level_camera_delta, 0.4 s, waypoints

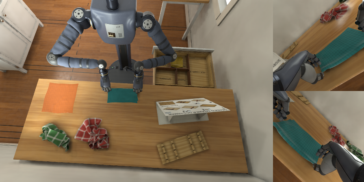R -215 1004 355, 0 100 -3, 13 -3 -99, 26, tips 15 26 124, 21 68 125, 4 67 125, -13 68 122, -28 70 109. L 6 1004 345, 0 100 0, 8 0 100, 27, tips 15 -26 124, 21 -68 126, 4 -67 125, -12 -68 122, -28 -70 110. Base. Camera 1202, 1 95 30, 100 -1 0

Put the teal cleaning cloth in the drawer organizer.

R498487450504453497501t500499501i500501501m500500500r500500499l500500500 L489490500499551497501t500500500i500500500m500500500r500500500l500500500 B500500500
